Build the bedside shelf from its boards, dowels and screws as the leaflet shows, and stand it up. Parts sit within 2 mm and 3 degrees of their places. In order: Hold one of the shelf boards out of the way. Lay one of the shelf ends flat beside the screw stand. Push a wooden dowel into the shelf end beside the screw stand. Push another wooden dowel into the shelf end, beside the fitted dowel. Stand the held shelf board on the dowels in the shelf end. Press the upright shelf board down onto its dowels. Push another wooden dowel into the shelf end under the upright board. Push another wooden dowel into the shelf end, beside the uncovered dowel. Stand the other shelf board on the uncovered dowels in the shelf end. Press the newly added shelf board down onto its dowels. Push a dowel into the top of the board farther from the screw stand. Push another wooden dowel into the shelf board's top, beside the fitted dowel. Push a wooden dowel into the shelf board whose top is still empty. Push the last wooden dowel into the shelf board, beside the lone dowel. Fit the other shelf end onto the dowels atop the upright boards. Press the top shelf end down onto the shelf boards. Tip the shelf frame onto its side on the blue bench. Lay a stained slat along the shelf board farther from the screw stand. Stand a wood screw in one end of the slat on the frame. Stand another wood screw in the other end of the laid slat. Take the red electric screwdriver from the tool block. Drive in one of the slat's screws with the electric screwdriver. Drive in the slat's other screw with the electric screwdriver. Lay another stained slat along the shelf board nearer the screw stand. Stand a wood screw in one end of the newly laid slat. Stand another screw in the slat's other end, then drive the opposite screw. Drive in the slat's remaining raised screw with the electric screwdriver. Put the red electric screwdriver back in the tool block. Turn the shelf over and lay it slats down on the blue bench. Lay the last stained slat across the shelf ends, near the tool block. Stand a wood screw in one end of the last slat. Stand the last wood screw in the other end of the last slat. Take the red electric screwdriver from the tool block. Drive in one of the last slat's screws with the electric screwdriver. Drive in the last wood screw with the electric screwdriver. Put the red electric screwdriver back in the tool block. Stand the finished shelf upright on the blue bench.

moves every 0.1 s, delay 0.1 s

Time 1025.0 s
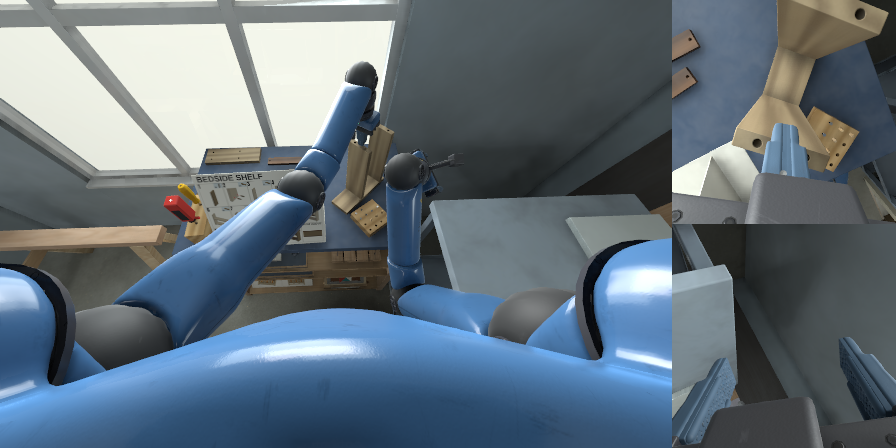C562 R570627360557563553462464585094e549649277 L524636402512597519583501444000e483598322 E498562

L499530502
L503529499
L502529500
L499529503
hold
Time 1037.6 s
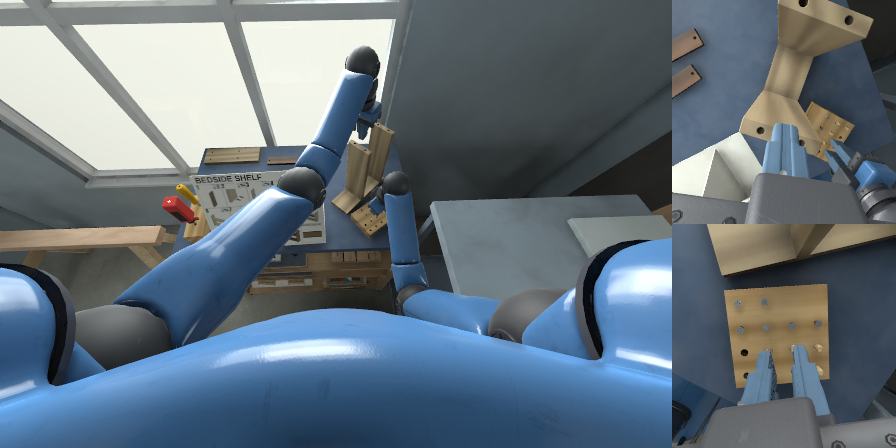C562 R538684362490597524573490568018e552650272 L523629399512598517583500444000e483596320 E498562

R494507496496506506500
hold
hold
R500500499
hold
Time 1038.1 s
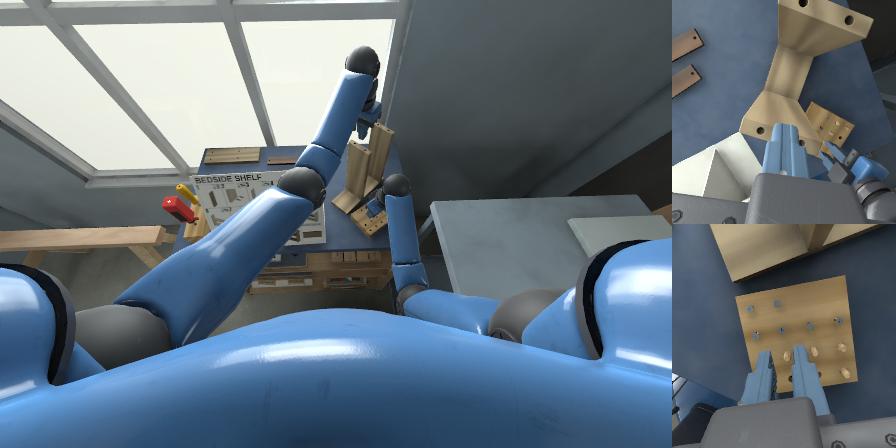C562 R535687361484597520579500561018e552650272 L523629399512598517583500444000e483596320 E498562

hold
hold
R501500499
hold
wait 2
R500508500
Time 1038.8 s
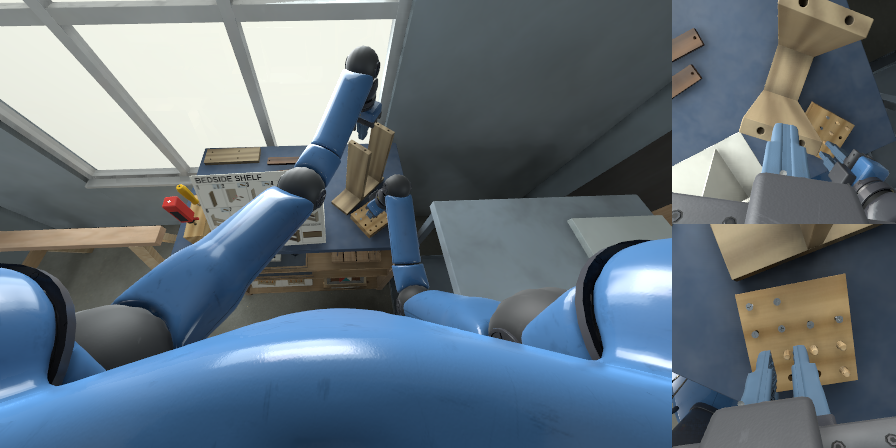C562 R535687360484597520579500561018e552650271 L523629399512598517583500444000e483596320 E498562

R500515500
R500517500
R500515500
R500512499
R500509499
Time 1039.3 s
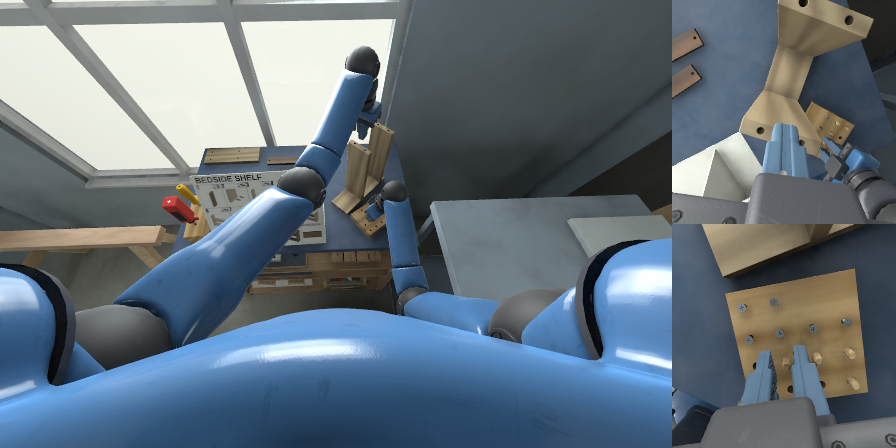C562 R535695360484597520579500561018e552650270 L523629399512598517583500444000e483596320 E498562

R500505500
hold
hold
R500499499501500500482
hold
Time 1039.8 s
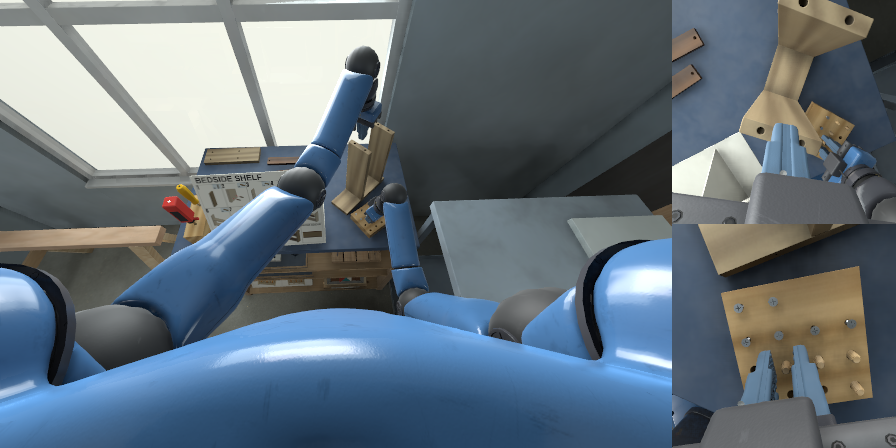C562 R536697360484597520579500561018e552650270 L523629399512598517583500444000e483596320 E498562

hold
R500500500
hold
hold
R500498500
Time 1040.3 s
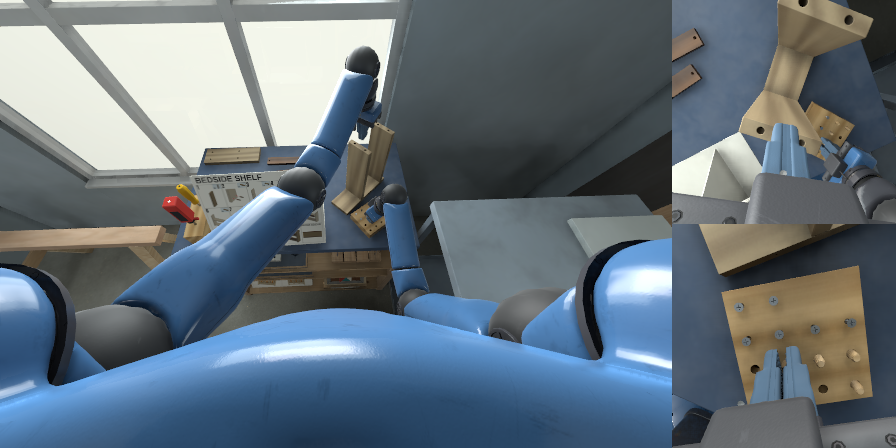C562 R536697360484596521579500561006e552651269 L523629399512598517583500444000e483596320 E498562

R500490500
R500482500
R500478500
R500479500
R500487500
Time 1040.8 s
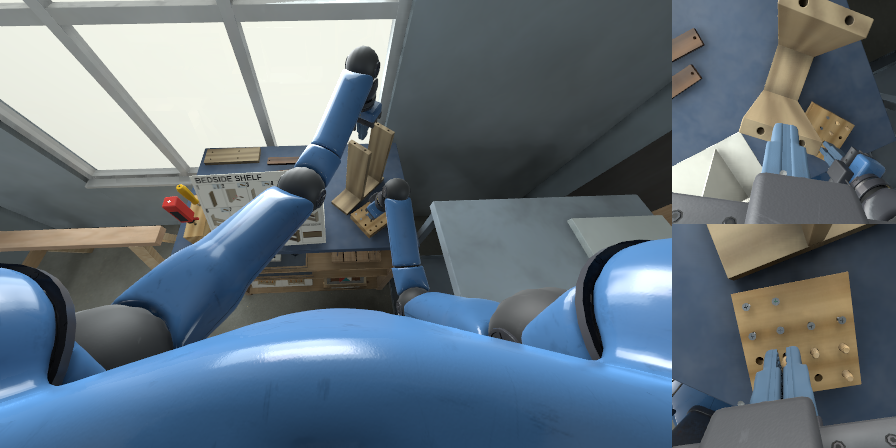C562 R536689360484596521579500561006e552650270 L523629399512598517583500444000e483596320 E498562

hold
R500499500
hold
R500497500 L497498501
R501483504504501500500 L481491510503497499500
R502468508509503501500 L463482521506493497500
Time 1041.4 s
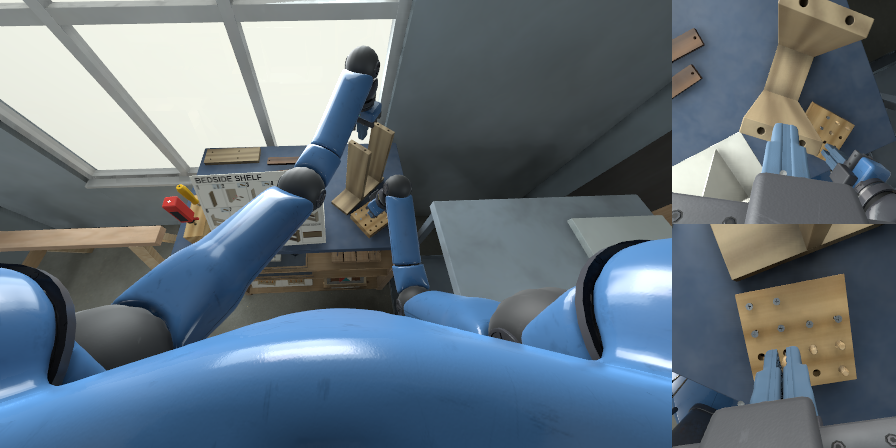C562 R536687360484596521579500561006e552650271 L522629399512598517583500444000e483596320 E498562

R504458509512504502500 L454480524506492497500
R506452511514505502500 L456481522506492497500
R508449513514506502500 L474488514504495498500
R511449515513507502500 L493496504
R515450519511508503500 L501499500
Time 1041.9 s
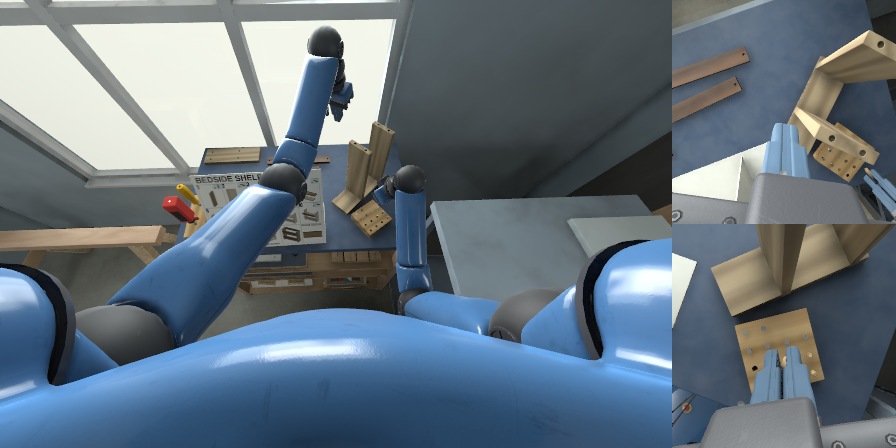C562 R539663366484589543584489553006e554650271 L503620410514595528589500455000e473597324 E498562

R518453523510509503500
R519457529508510503500
R519461535505510503500
R519467540501511503500
R518474542498511503500
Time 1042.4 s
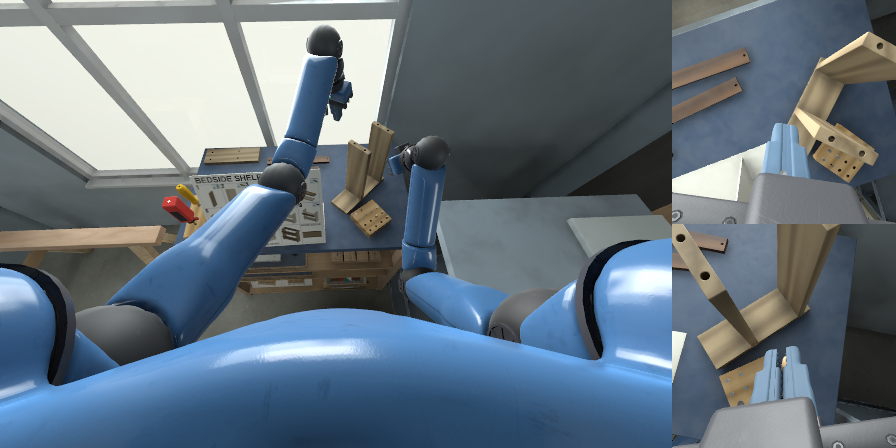C562 R548638381488579560592487536006e554645286 L503620410513595529589501455000e472597324 E498562

R517479545495511503500
R514482546492510503500
R507487545489509503500
R500492542487508502500
R491496534486507501500
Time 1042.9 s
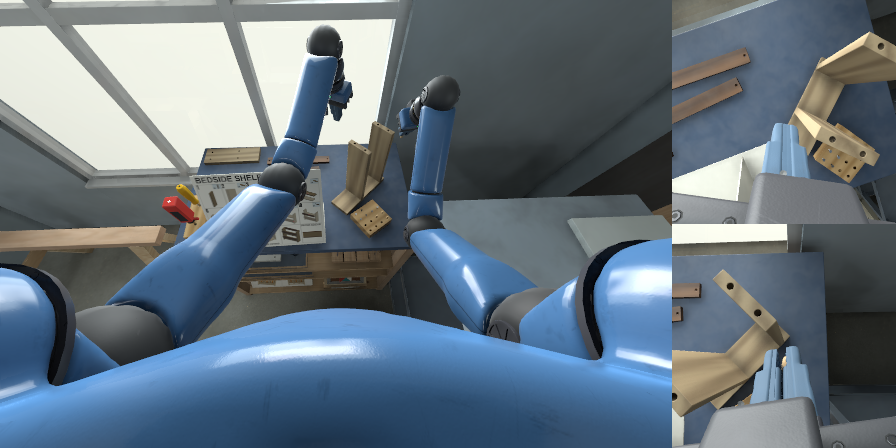C562 R556627406495586551598496518006e557626313 L503620410513595529589501455000e472597324 E498562

R484500524485505501500
R480504514487502500500
R480505506490501499500
R487503501494500499500
R496500500498500500500
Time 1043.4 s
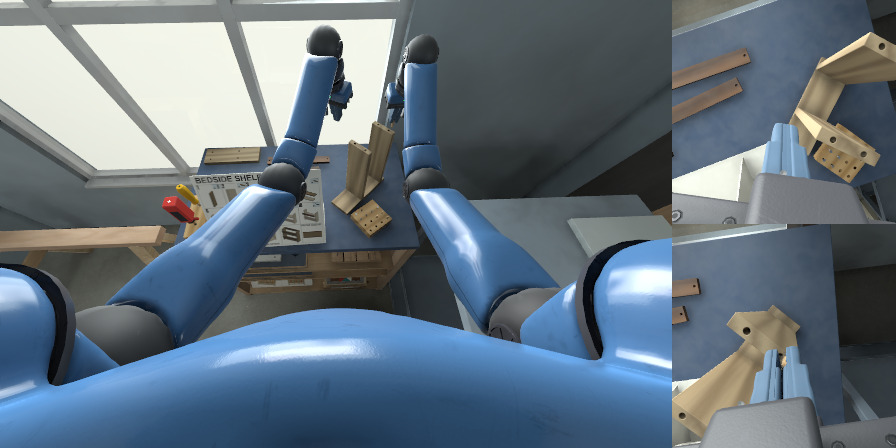C562 R548628418498596528599500510006e552605329 L503620410513595529589501455000e473597324 E498562

hold
hold
hold
hold
R500506499
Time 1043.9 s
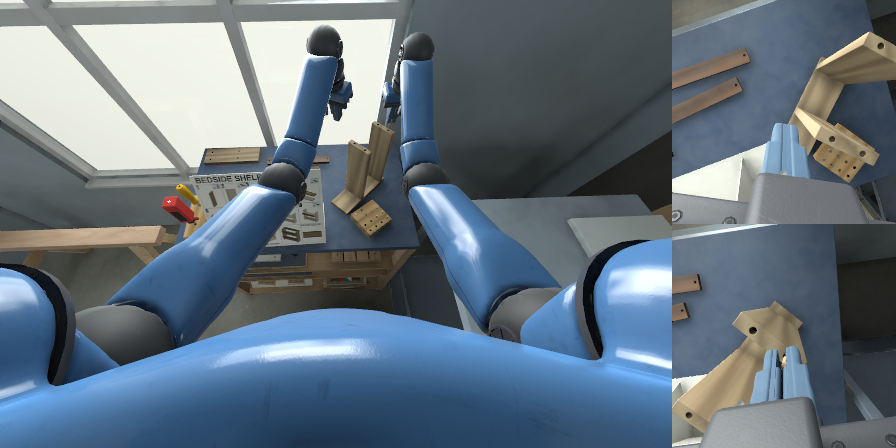C562 R547628418498597526599500510006e551603330 L503620410513595529589501455000e472597324 E498562

R500511498
R500507498
R500502499
hold
R500502500
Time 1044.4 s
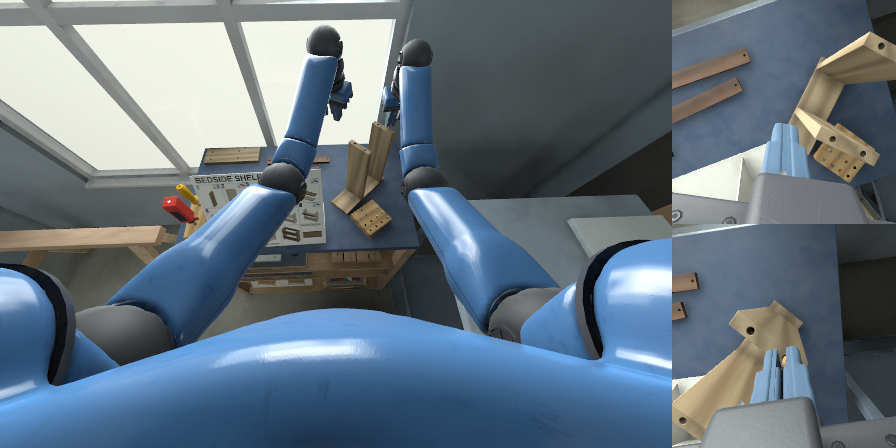C562 R547631418498597526599500510006e551605329 L503620410513595529589501455000e472597324 E498562

R500504500
R500505499
R500505499
R500507499499500500500
R500507499
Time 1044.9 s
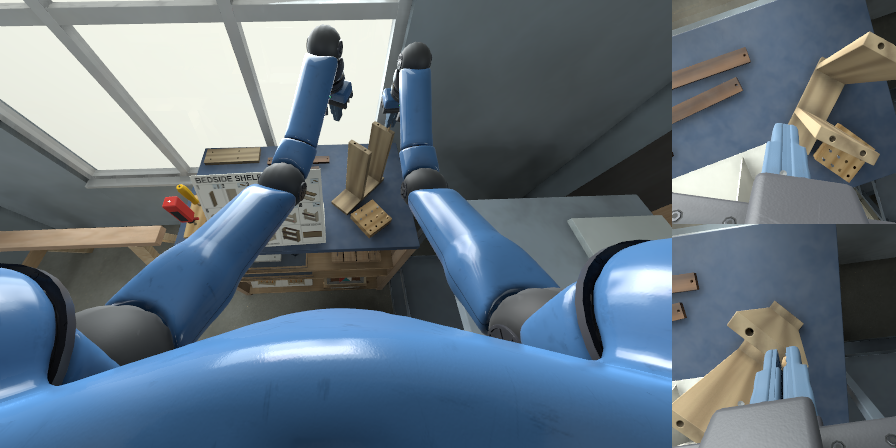C562 R547632418497596527599500510006e552606329 L503620410513595529589501455000e473597324 E498562

hold
hold
R500503499
R500501499499500500514
R500500499499500500510
hold
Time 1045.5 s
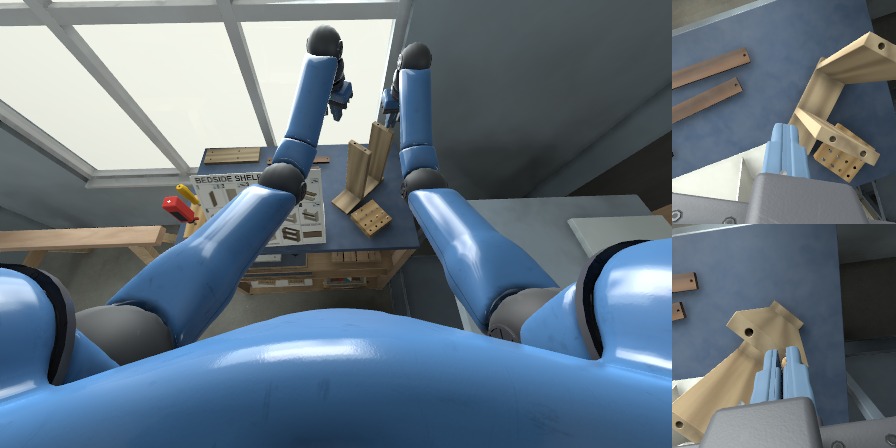C562 R547632418497597526599500510006e552606328 L503620410513595529589501455000e473597324 E498562

hold
hold
hold
R500498500
R500493500
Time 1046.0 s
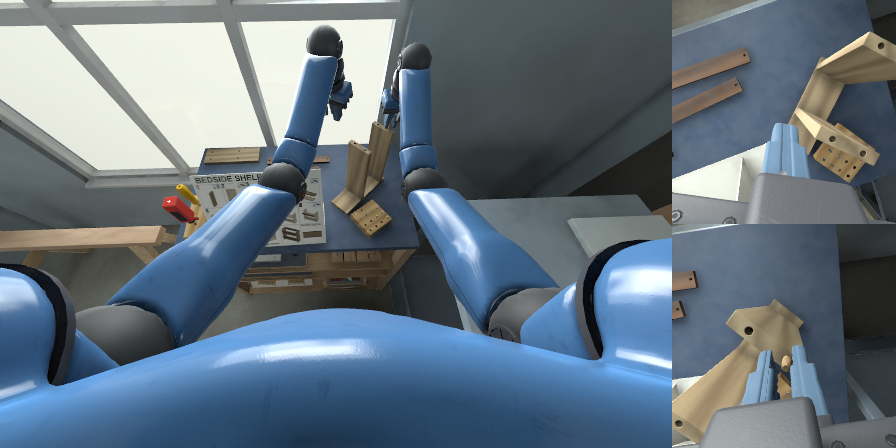C562 R547632417497597525599500510016e552606328 L503620410513595529589501455000e473597324 E498562

R500488500
R500491500
hold
R500499499
R500499499500500500484
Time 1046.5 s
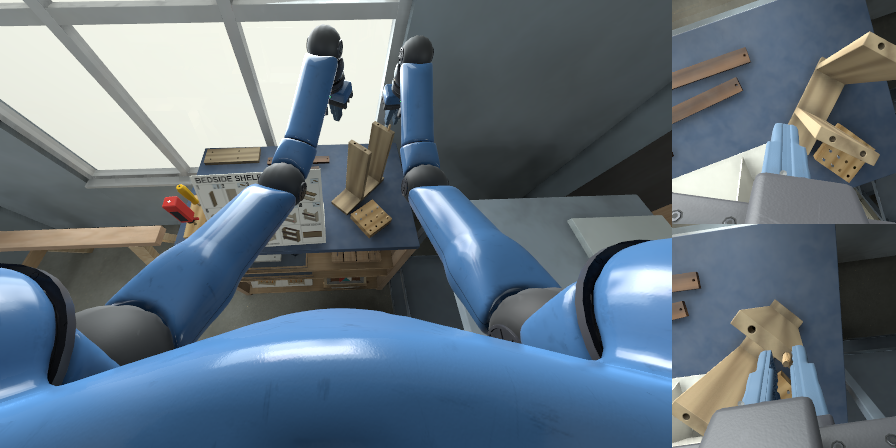C562 R547629418497597525599500510016e552604329 L503620410513595529589501455000e473597324 E498562

hold
R500500500
hold
hold
hold
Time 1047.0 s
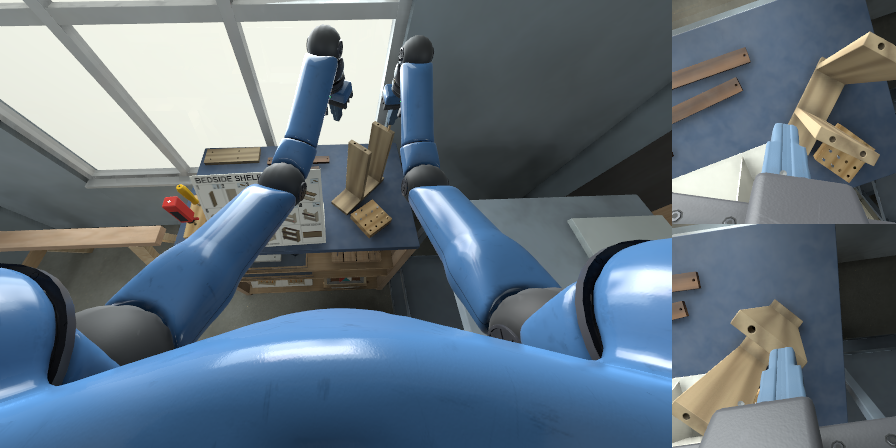C562 R547629417497597525599500510000e552604329 L503620410513595529589501455000e473597324 E498562

R500502500
R500506500
R500509500
R500510500
R500513500
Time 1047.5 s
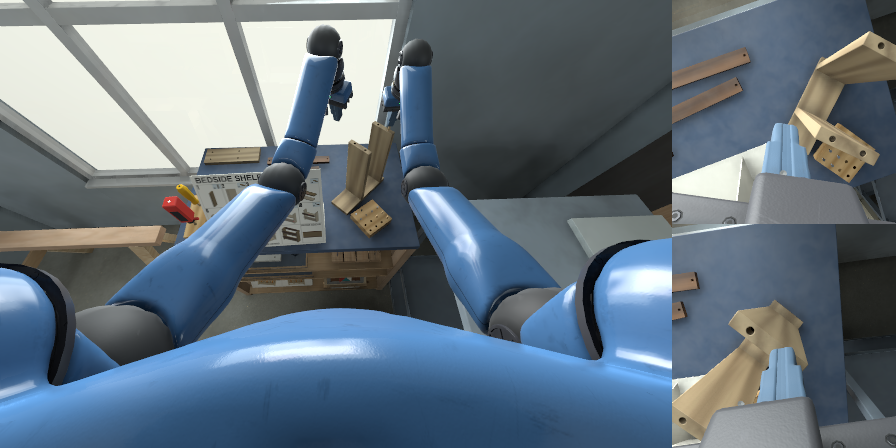C562 R547631418497597526599500510000e552605329 L503620410513595529589501455000e473597324 E498562

R500517501
R501520502
R501523502
R501526502
R501529503
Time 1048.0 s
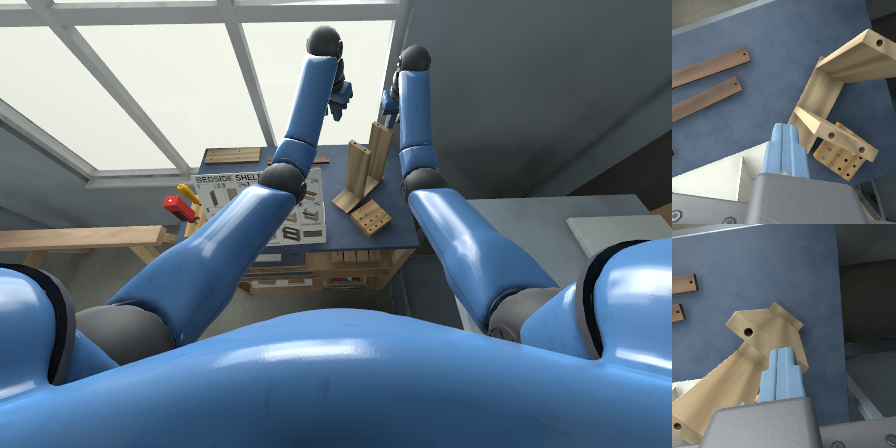C562 R548633419497596527599500510000e552606330 L503619411514595529589501455000e473597326 E498562

R501530503
hold
hold
hold
R500517502
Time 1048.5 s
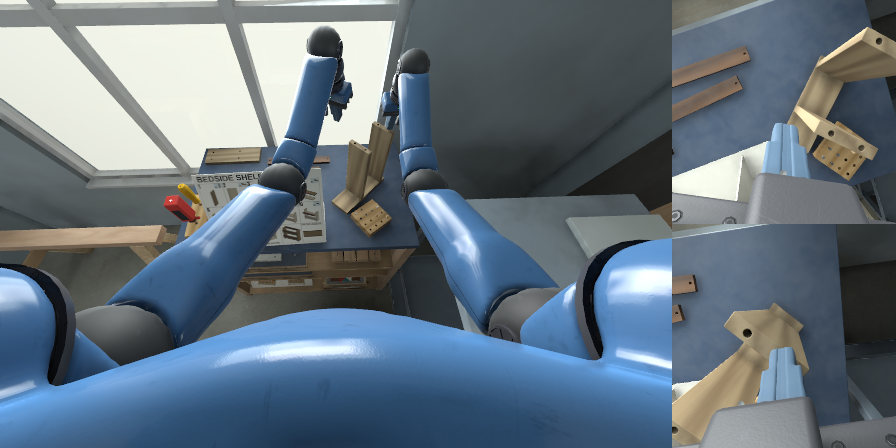C562 R548634420497596528599500510000e552606331 L503619411514595529589501455000e473598326 E498562

R500507500
R500496500
R503484501499500500518
R515475507503498500500
R530476511505495501500
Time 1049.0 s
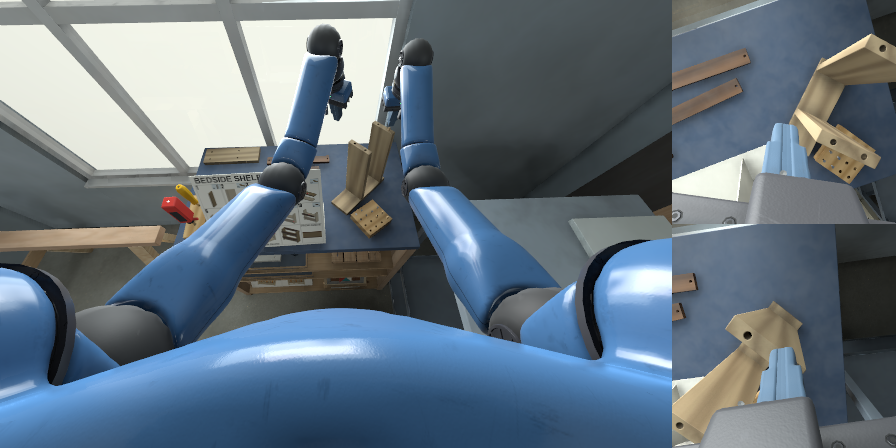C563 R549630418497597526599500511000e552605328 L503620410513595528589501455000e472597323 E498562

R540487511507491500500
R542502507508487499500
R531520496506484498500
R518534485504484497500
R505541476503485497500
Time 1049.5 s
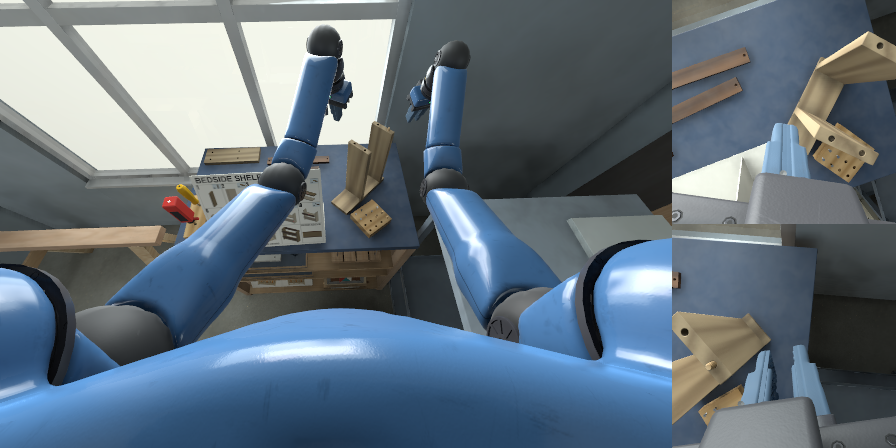C562 R567631421492593536594496533018e563606328 L503620410513595529589501455000e472597324 E498562

R495542470501487497500
R491542466500490498500
R489541465499492499500
R489541464497493499500
R488540463497494500500
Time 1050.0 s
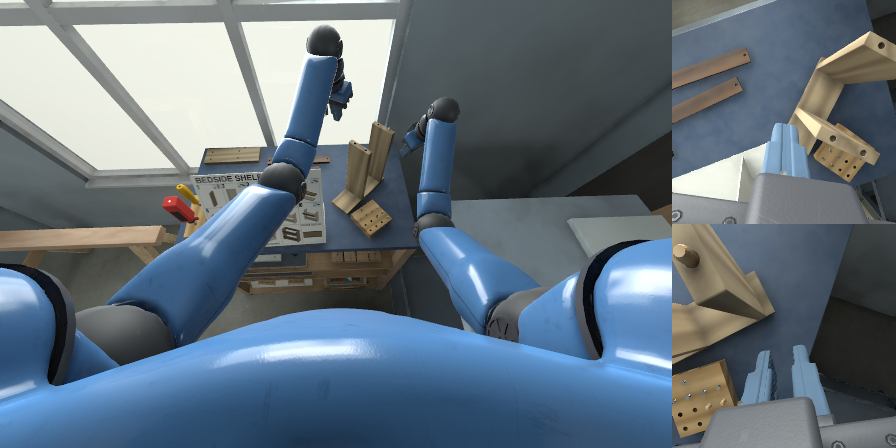C562 R565654404488593534585492552018e563627312 L503619410514595529589501455000e473597324 E498562

R487538462497495500500
R486535461496496500500
R486534460496497500500
R487532459496497500500
R488529460496497500500
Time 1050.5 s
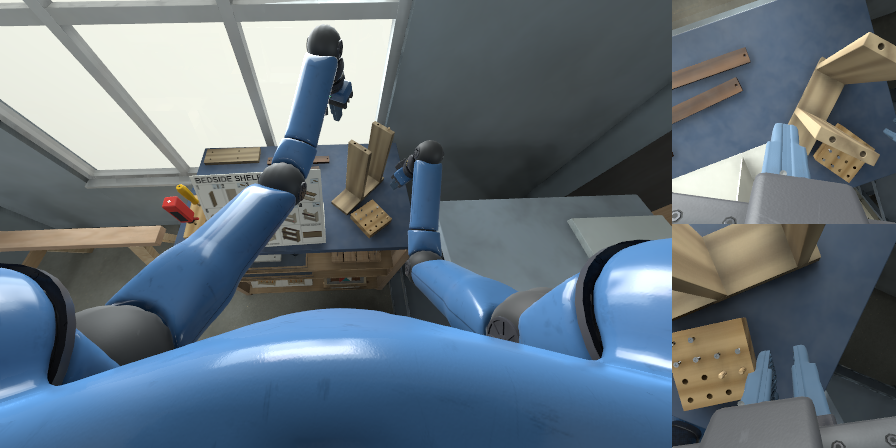C562 R557675381485595527581495559018e559642292 L503620410513595528589501455000e473597324 E498562

R489526463496498500500
R491522467496499501500
R493518473497500501500
R496510485498500500500 L500500500
hold
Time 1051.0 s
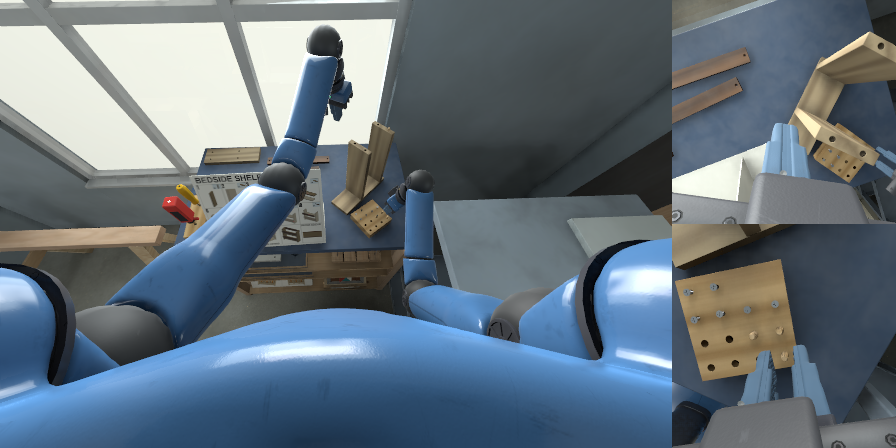C562 R552687364484597521579500561018e556649275 L503620410513595529589501455000e472597324 E498562

hold
hold
hold
R500508499
R500516499
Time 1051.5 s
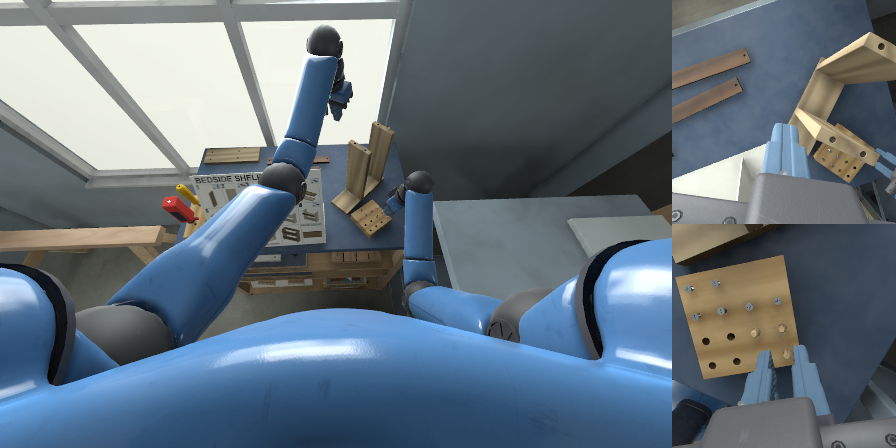C562 R552688364484597520579500561018e556649274 L503620410513595529589501455000e473597324 E498562

R501517500
R501515500
R500513500
R500510500
R500505500
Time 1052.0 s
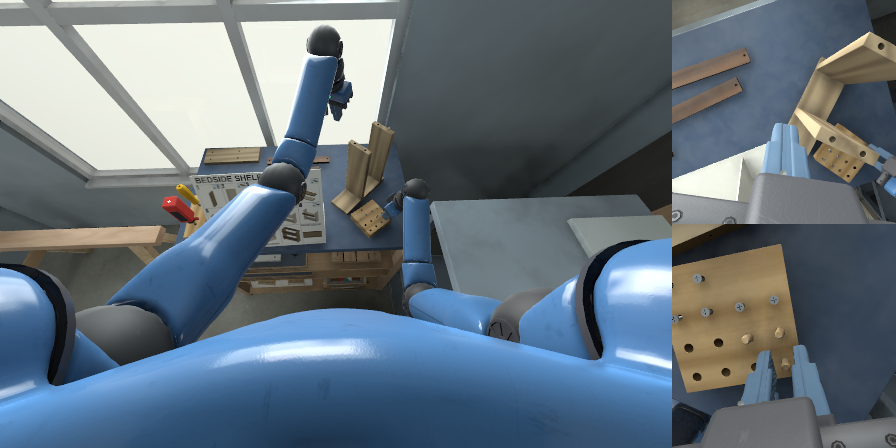C562 R552696364484597520579500561018e556650273 L503620410513595529589501455000e473597324 E498562

hold
hold
R500499500500499500482
hold
hold
hold
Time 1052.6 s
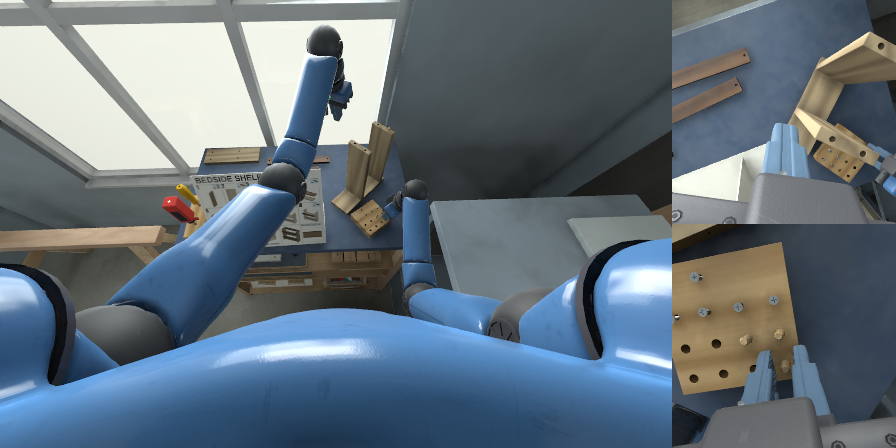C562 R552697364484597520579500562013e556650273 L503620410513595529589501455000e473597324 E498562

hold
hold
R500498499
R500490499
R500482500
R500478500
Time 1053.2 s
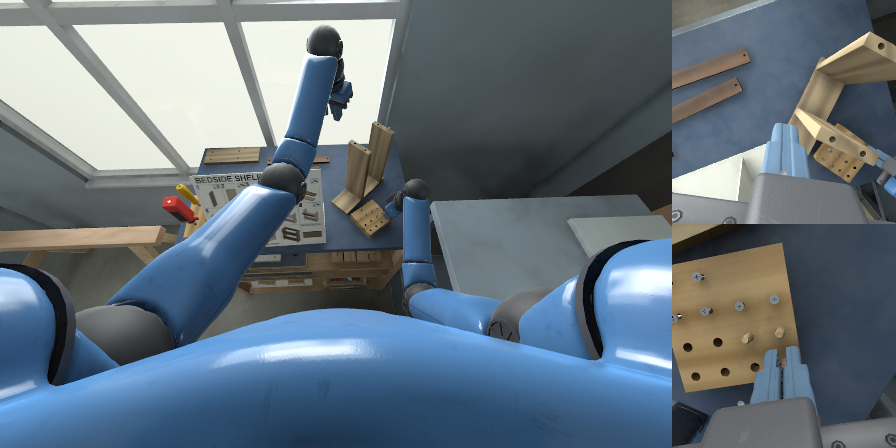C562 R552694363484597520579500562006e556650273 L503620410513595529589501455000e473597324 E498562

R500479500
R500487500
hold
hold
hold
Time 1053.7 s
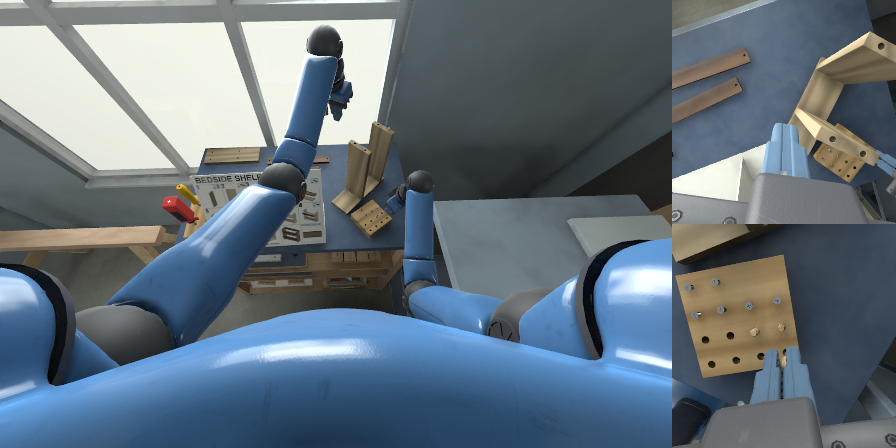C562 R552687364484597520579500562006e556649274 L503620410513595529589501455000e473597324 E498562

R503491511499502499500
R506481523498503497500
R508475530498503495500
R508472533498503495500
R507467533498504496500
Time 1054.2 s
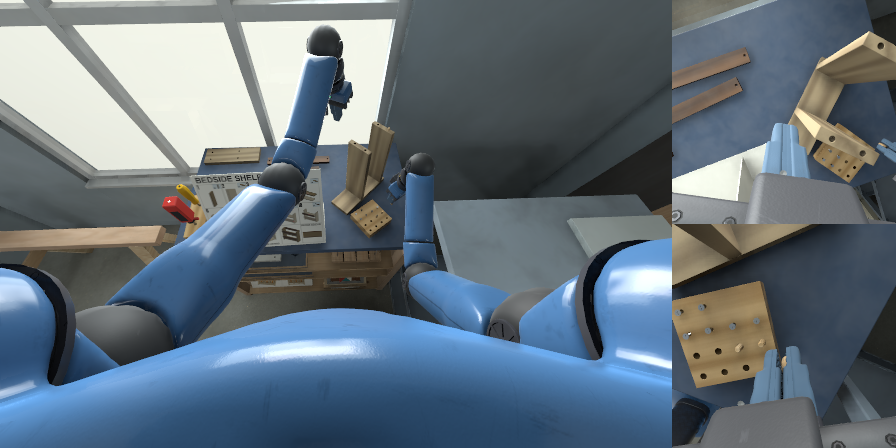C562 R555679374490598518581498559006e557645285 L503620410513595529589501455000e473597324 E498562

R507464532498506497500
R507462531499506498500
R506460530499506498500
R505459529499507499500
R505459529500507500500
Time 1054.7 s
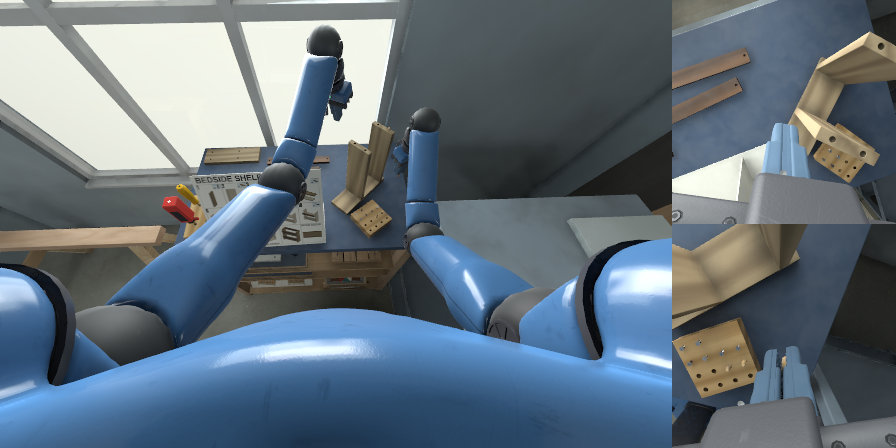C562 R559658392496599515587495549006e557632307 L503620410513595529589501455000e473597324 E498562

R505458528501508501500
R504457527501509502500
R503456527502510504500
R501457527503510506500
R499461527503511508500
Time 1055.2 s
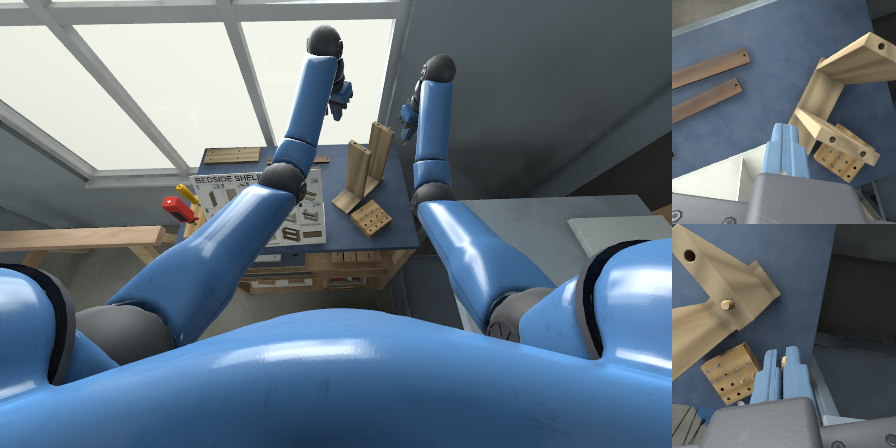C562 R561634408495598518594499534006e559613324 L503620410513595529589501455000e473597324 E498562

R497465528504512510500
R492474527504512511500
R486485525504512511500
R476499522503511508500
R467510518502508502500
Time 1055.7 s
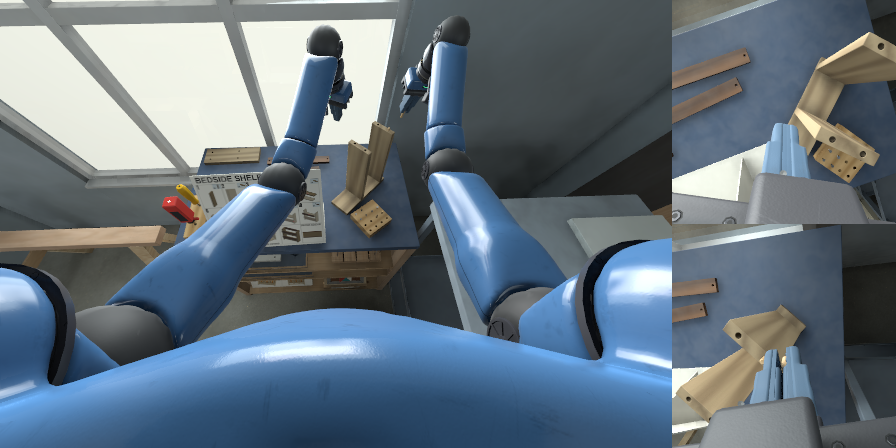C562 R556621422481595526598516512006e561596333 L503620410513595529589501455000e472597324 E498562

R465515510501503495500
R468515503500499490500
R476511498499498488500
R484506497499498490500
R493502497499498495500
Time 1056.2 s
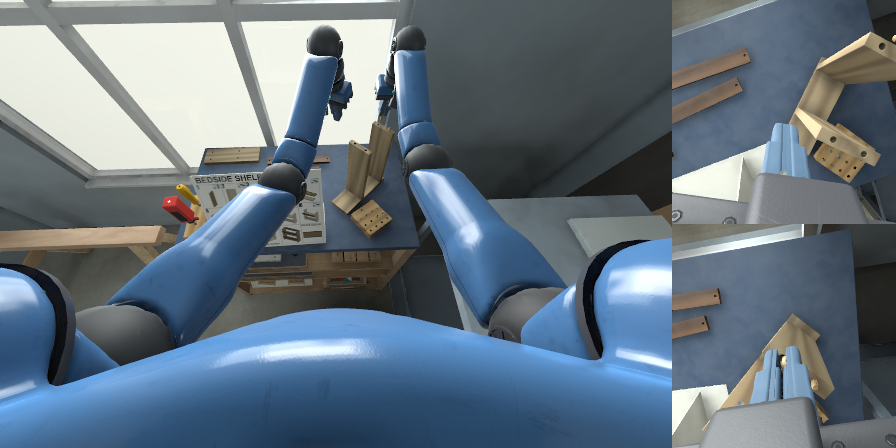C562 R540627426495596527600503509006e550594334 L503620410513595528589501455000e473597324 E498562

R499500499499499498500
hold
hold
R499505499
R499510498
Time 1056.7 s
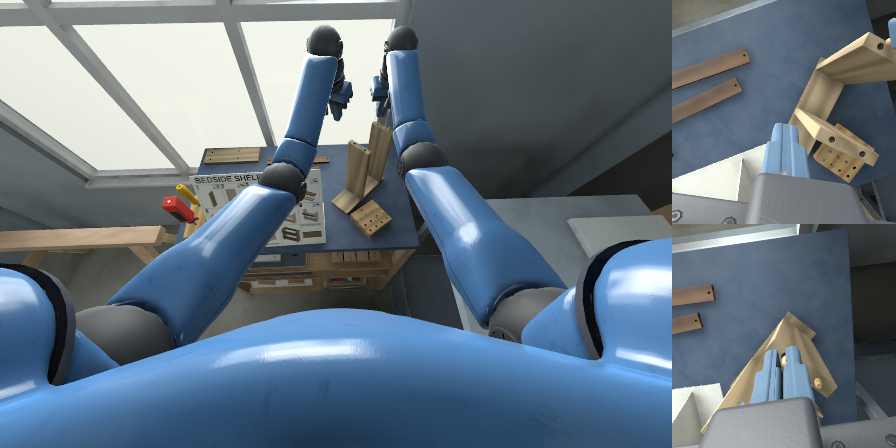C562 R539628426497597525599500510006e547593334 L503620410513595529589501455000e472597324 E498562

R499507499
R500502500
R500501499
R501503499
R500503499
